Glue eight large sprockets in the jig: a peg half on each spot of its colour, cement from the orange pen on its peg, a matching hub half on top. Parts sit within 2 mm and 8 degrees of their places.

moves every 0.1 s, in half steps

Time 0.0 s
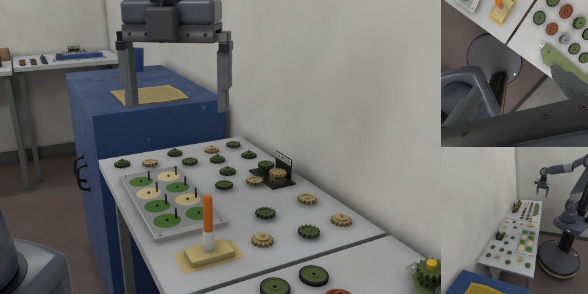C521 R482539379500600500598500479110e402461362

hold
B502502497
B508508487
B515517474
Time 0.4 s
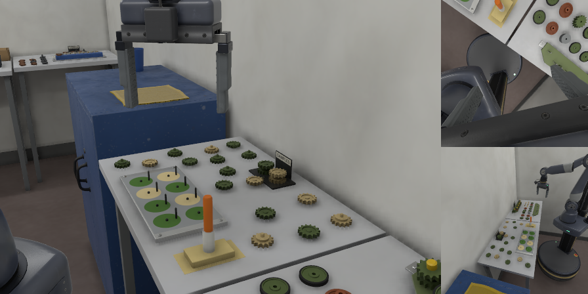C521 R481539380500600500597500477110e401461364

B523525462
B531531451
B537536443
B541541435
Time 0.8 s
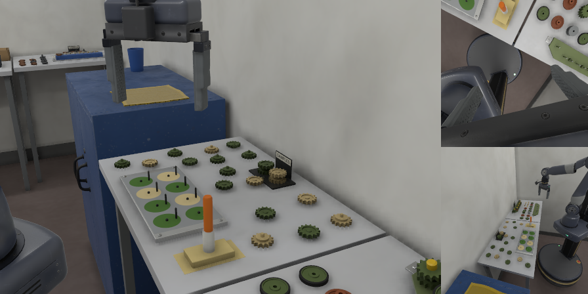C521 R475539385500600500593500462110e394461379

B544544429
B548547424
B549547423
B547545426
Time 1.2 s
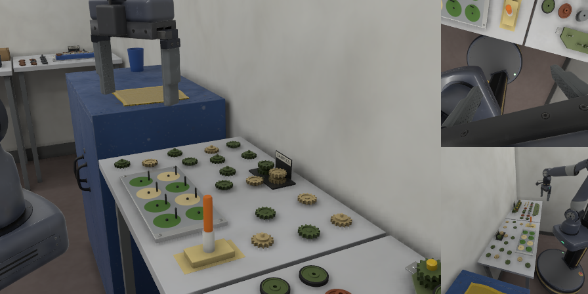C521 R466539394501600500582499442110e387461406

B544543429
B542541433
B535535443
B530530451
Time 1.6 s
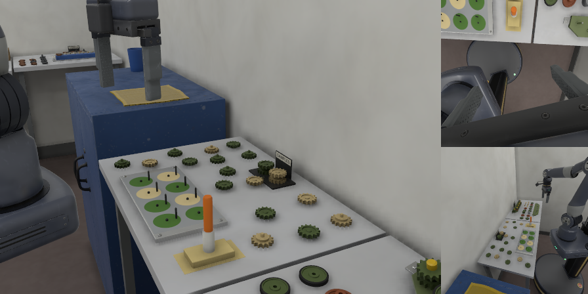C521 R462539402500600500569499428110e386461430

B523524463
B515516476
B507508488
hold
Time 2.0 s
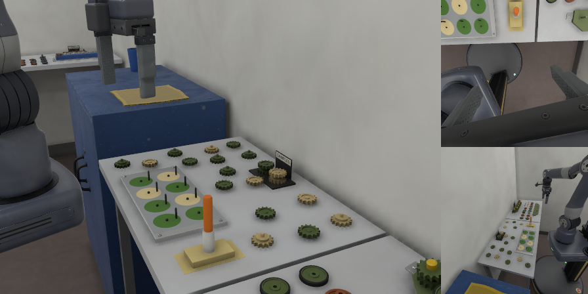C521 R461539405500600500565499424110e387461440

hold
hold
hold
R513516508500502500460
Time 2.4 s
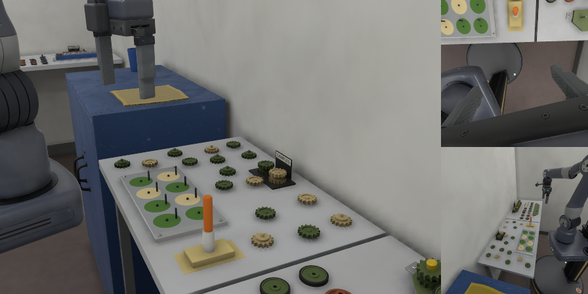C521 R461539405500600500565499424110e387461440

R529536513500506500460
R547558520500510500460
R556570526500514500460
R563580528500516500466
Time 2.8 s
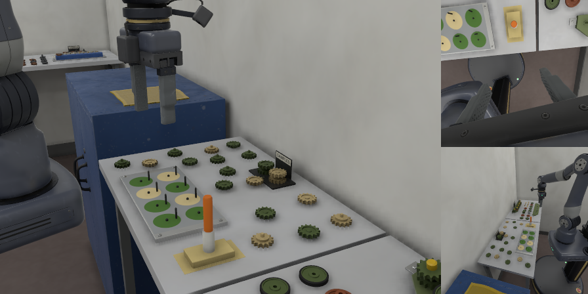C521 R471553410500600500558500418075e396460436

R562578527500516500500
R563580528500516500500
R563578528502516499500
R562578527500516497500
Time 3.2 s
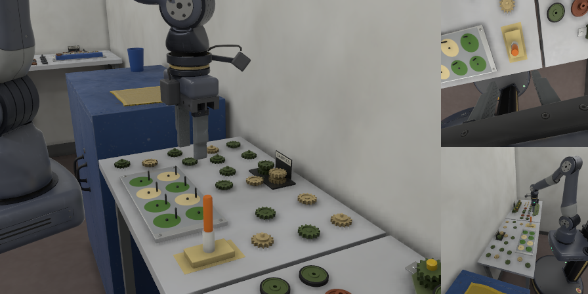C521 R485570416499600500548500412054e415463431

R559578526499516498500
R560580528500516500500
R562578527502516499500
R562582527500516497500
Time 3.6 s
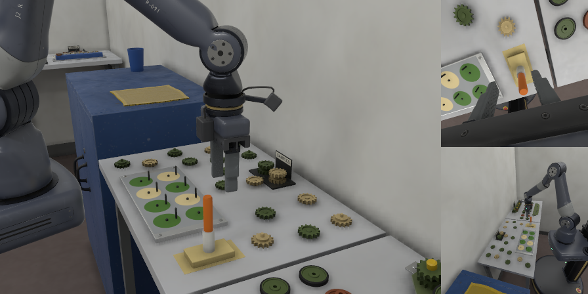C521 R498588422499600500536500407054e435471430

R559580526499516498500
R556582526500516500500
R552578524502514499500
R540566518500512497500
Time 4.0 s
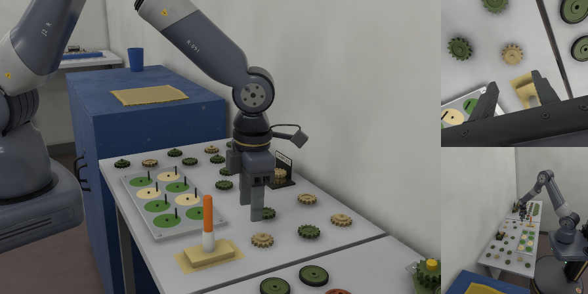C521 R510605427499600500526500403054e453483431

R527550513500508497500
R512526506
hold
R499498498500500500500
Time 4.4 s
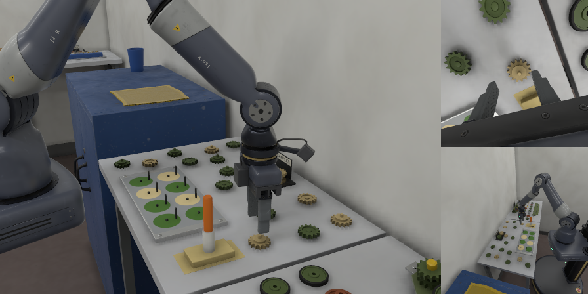C521 R513610428500600500523500403054e458488432

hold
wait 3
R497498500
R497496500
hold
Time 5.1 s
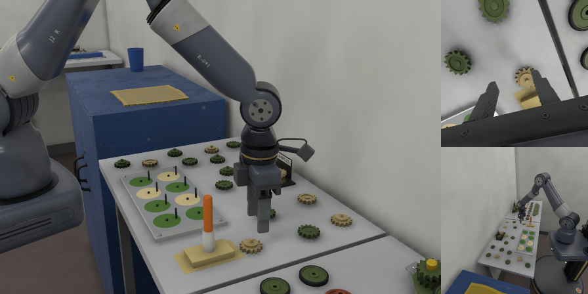C521 R513610428500600500523500403054e458487432

hold
hold
R499494498
R498488497500502500500
R494492492500516500500
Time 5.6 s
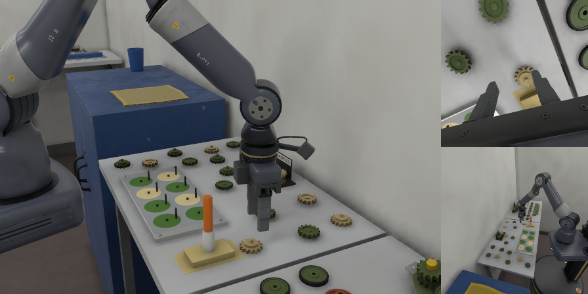C521 R513609428500600500523500403054e457487432

R488502487500528500500
R487512482500536500500
R488520484500538500500
R491526487500538500500
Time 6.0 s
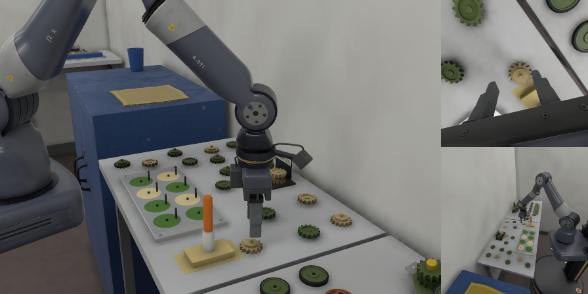C521 R511611424500600500498500400054e458487430

R492526489500536500500
R494522492500526500500
R495518496500514500500
R496518498
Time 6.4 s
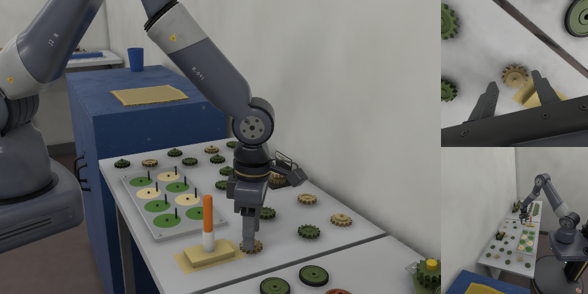C521 R509616423500600500479500402054e460490428

R499520498
R499516498
R500510500500500500460
R498504501500500500460
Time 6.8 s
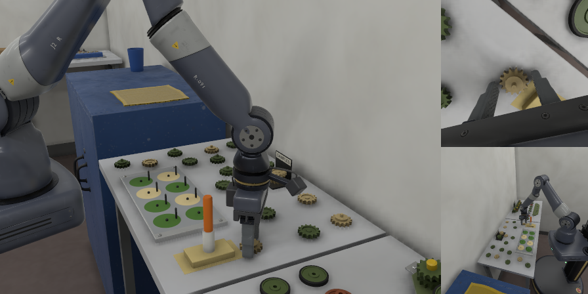C521 R509620422500600500478500402051e462492428

R498504501500500500460
R497502500499500498460
R497502500500500500490
R498502501500500500490
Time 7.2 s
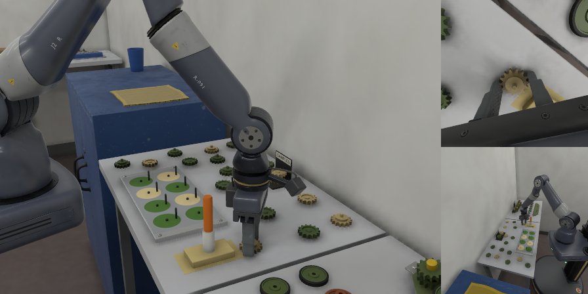C521 R509620422500600500478500402042e462492428

R498502501500500500490
hold
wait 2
R499480498
R495458504
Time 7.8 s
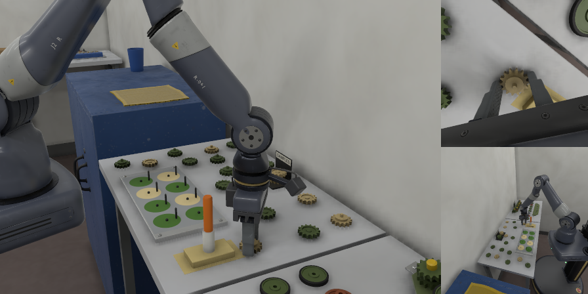C521 R509619422500600500478500402042e461491428

R475444520500496500500
R453448541500490500500
R438462558500486500500
R427474566500484500500
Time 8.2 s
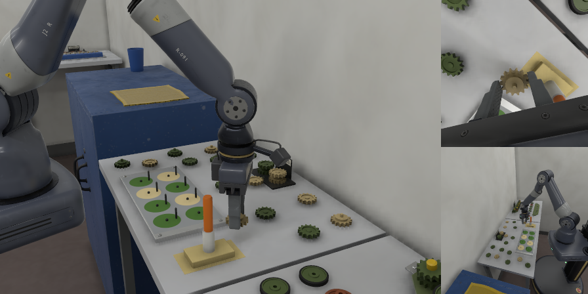C521 R501609430500600500484500401042e452481433

R423484568500484500500
R425488567501484502500
R425490567501484502500
R425490567500484500500
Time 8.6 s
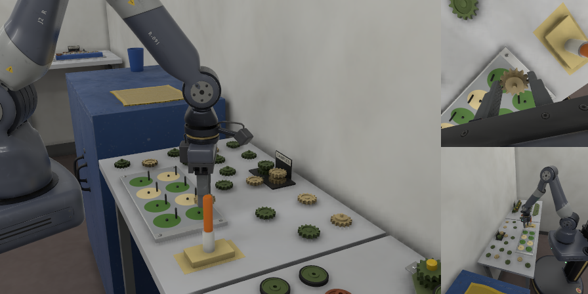C521 R485606445500600500496500400042e442474441

R425492567500484500500
R425496567501484502500
R425498567501484502500
R425500567501484502500
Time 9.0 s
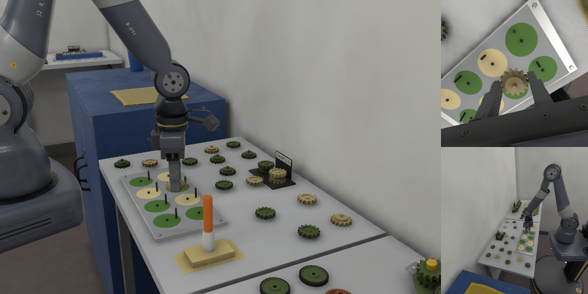C521 R468605460500600499508499400042e433470449

R425502567501484502500
R430506563501484502500
R443512551502488499500
R463516534502492499500
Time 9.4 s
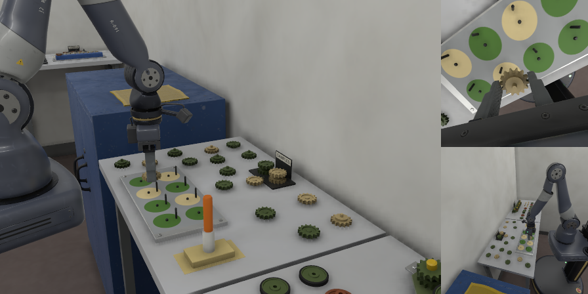C521 R454606473501600500519499402042e427469457

R480512517501496502500
hold
hold
hold
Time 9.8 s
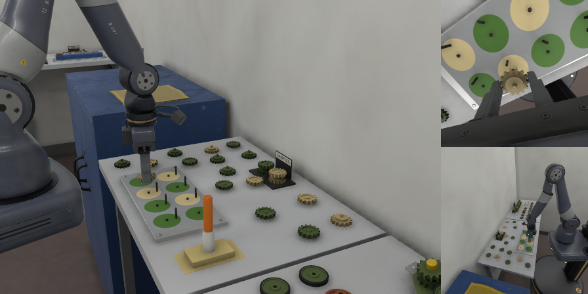C521 R451608475500600500521500402042e428470459

hold
hold
R500500500
hold
R502500499
R502500499
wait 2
R500514500
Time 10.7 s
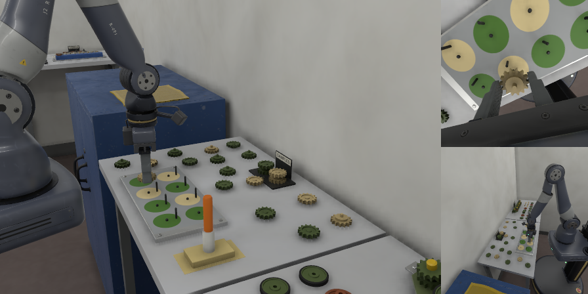C521 R451608476500600500521500402042e428470459

R500530503
R501538502
R500536500
R500526500
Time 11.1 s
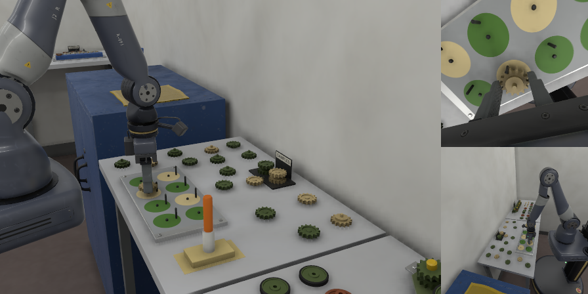C521 R452615476500600500521500402042e435475464

R500516500
R500508500
R499504498500500500512
R499502498
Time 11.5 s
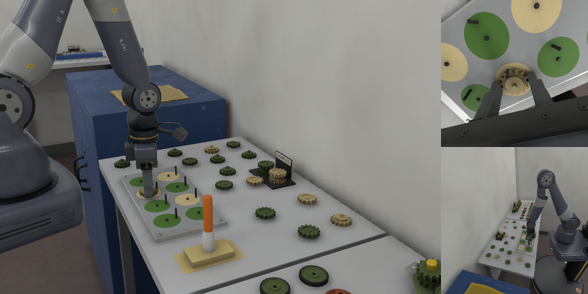C521 R452618476500600500521500402043e437477466

hold
hold
hold
hold
R498480501
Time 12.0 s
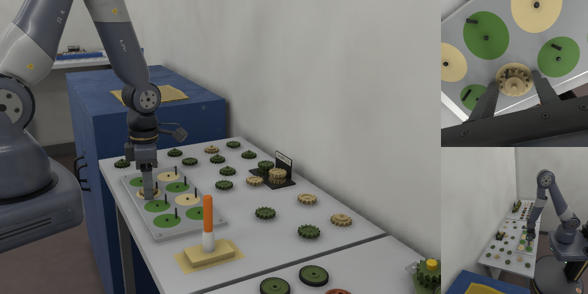C521 R452618476500600500521500402054e437477466

R493462510
R479460535
R464466563500502500500
R456474579500504500500
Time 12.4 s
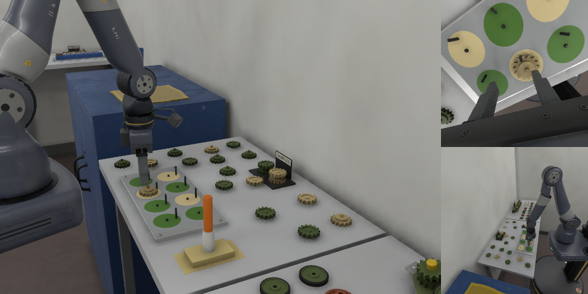C521 R447611484500600500521500402054e427472466

R454482583500504500500
R454490580500504500500
R453494581
R454498583501504502500
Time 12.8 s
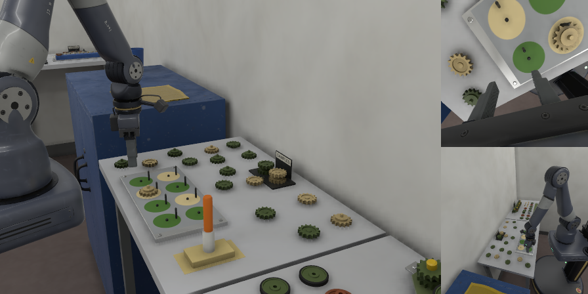C521 R437608501501600499518499402054e418472474

R454502583501504502500
R454510580501504502500
R457520576
R470528554501502502500
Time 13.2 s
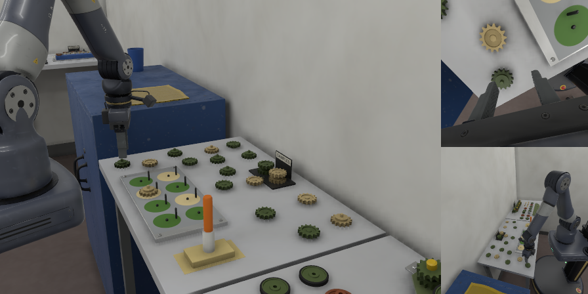C521 R427610519500600499515499401054e413476484

R482530533
R492520513502502499500
hold
R500500497
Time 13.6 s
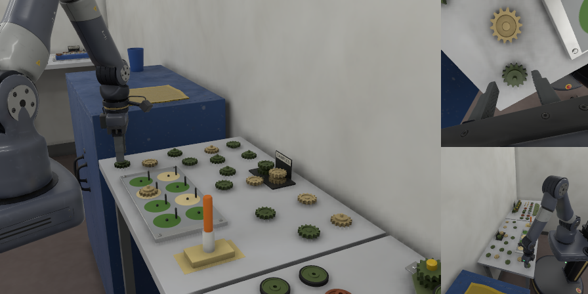C521 R425614524500600500514500401054e413480489

hold
R500502497
R500518497
R500534497
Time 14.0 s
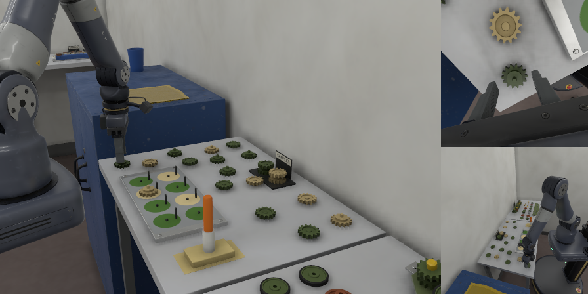C521 R425616524500600500514500401054e413481491

R500528500
R500512500500500500460
R500506497500500500460
R500504497501500502460
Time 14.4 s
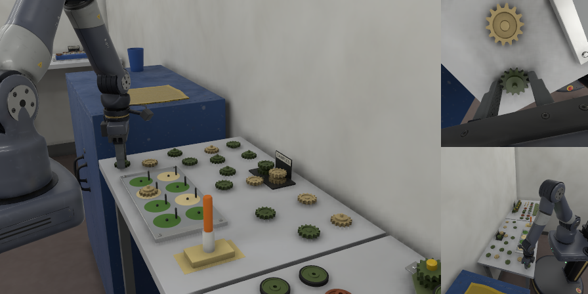C521 R425620524500600500514500401043e414483494

R500504497501500502490
R500504497500500500490
R500504497500500500490
hold
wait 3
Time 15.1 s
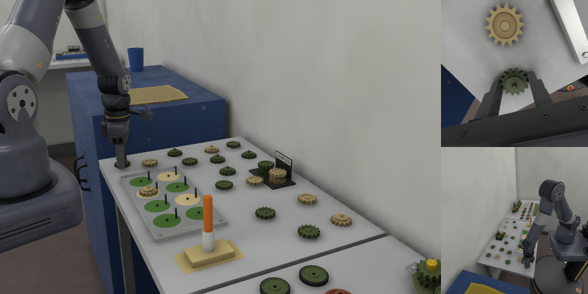C521 R425620524500600500514500401042e414483494

hold
R505486486
R514470472500498500500
R529458452500496500500
R539458435500496500500
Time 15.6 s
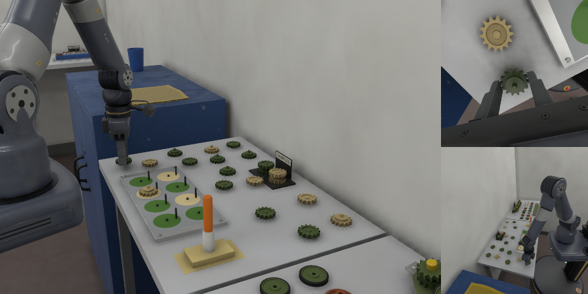C521 R428615519500600500515500401042e415479487

R545462423500494500500
R547472419499494498500
R548480420499494498500
R547488421
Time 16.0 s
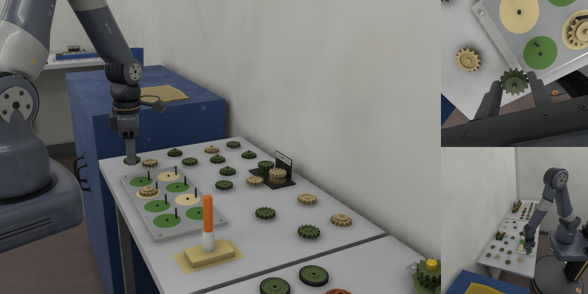C521 R438609502500600500519500402042e419473474

R537502436500496500500
R525512457
R512510479
hold
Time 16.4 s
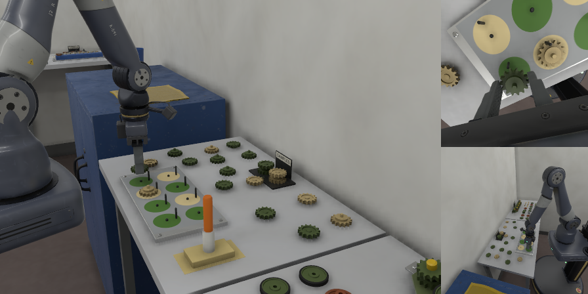C521 R444610492500600501521501402042e424472470

hold
R500508500
R499516498
R499526498
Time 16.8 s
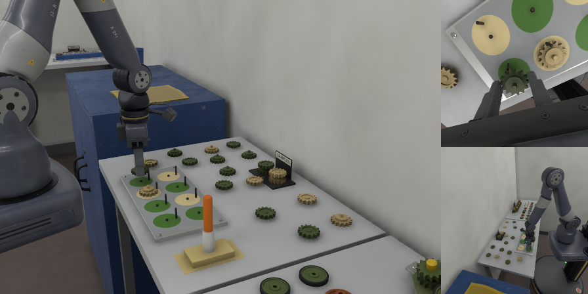C521 R444612492500600500521500402042e425473471

R500532500
R500528500
R500516500
R502508499
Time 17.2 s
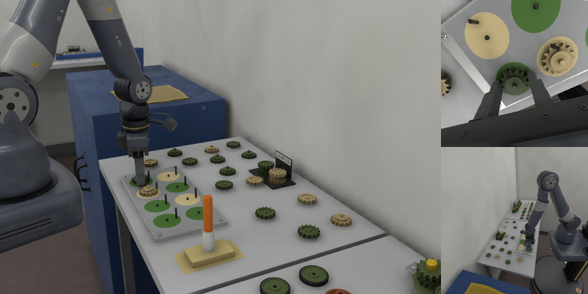C521 R444617492500600500521500402042e429477476

R500504497500500500512
R499502498
hold
hold
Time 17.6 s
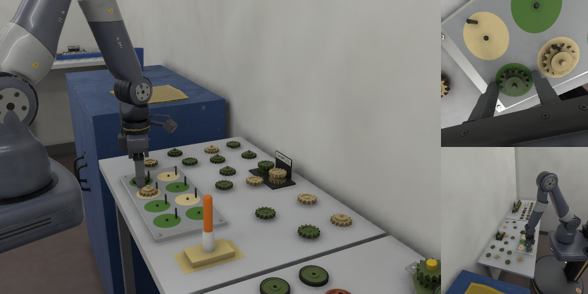C521 R444618492500600500521500402054e430478476

hold
hold
R500480500
R503460508
R510454535
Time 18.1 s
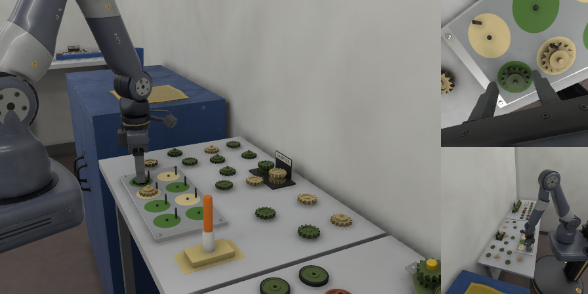C521 R444614493500600500521500402054e427475473

R519460563
R524472581
R526484587
R526496590500502500500
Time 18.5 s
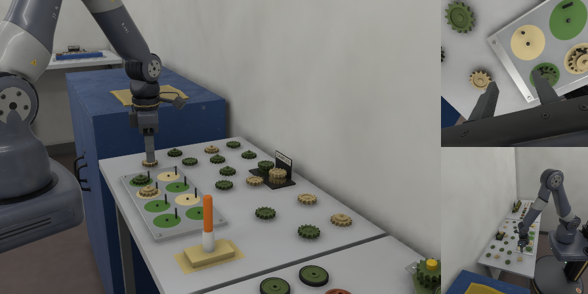C521 R448608506500600500521500402054e424475476

R527500592
R528506589
R526510587
R526514587
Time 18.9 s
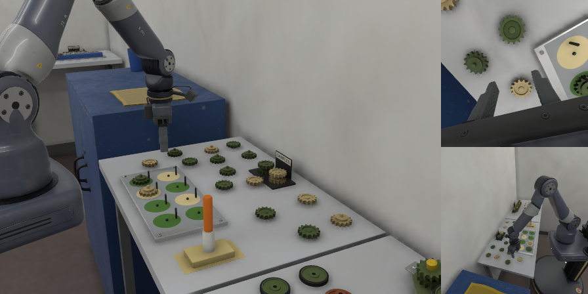C521 R455609529500600499520499402054e427483486

R526518583
R520524565
R512524541
R504514519
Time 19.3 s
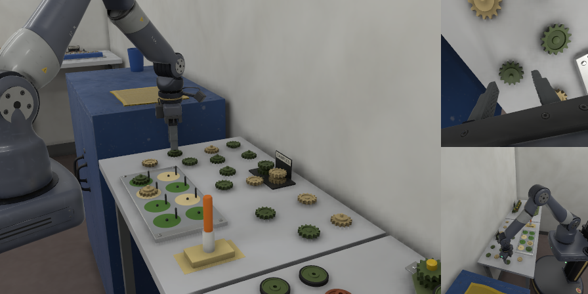C521 R459614543500600499520499402054e430492495

hold
hold
R500498497500502500500
R500498497
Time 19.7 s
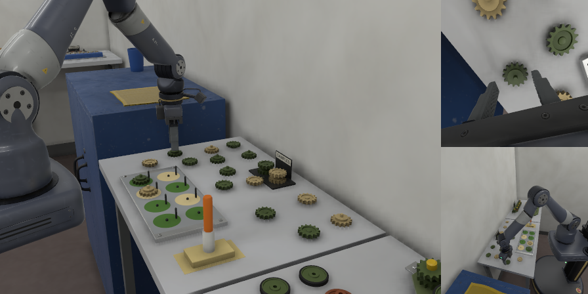C521 R459614544500600500520500402054e430493496

hold
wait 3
R499496496
hold
hold
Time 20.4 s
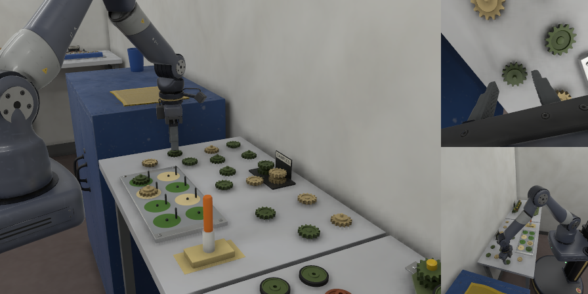C521 R459614544500600500519500402054e430492496

hold
R500520497
R500538497
R500532497
R502512499502500499460
